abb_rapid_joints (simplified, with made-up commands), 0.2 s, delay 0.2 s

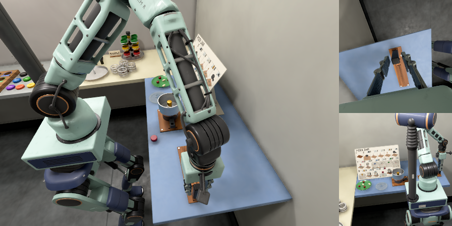R joints -9 44 -51 115 49 45 17, 409 -227 895, 0 0 -100, -100 -3 0, 42. Torso joints 387. Base. Camera 320 -415 1435, 6 71 -70, 99 -14 -5
MoveAbsJ [-9.1,44.3,-50.7,114.7,49.5,45.3,17.2], v10, fine, tool0;
g_MoveTo 42.0;
Set_torso [386.7];
Set_base [0.0,0.0,0.0];

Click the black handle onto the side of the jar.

MoveAbsJ [-9.1,44.3,-50.7,114.7,49.5,45.3,17.1], v10, fine, tool0;
g_MoveTo 10.0;
Set_base [-0.1,0.0,0.0];
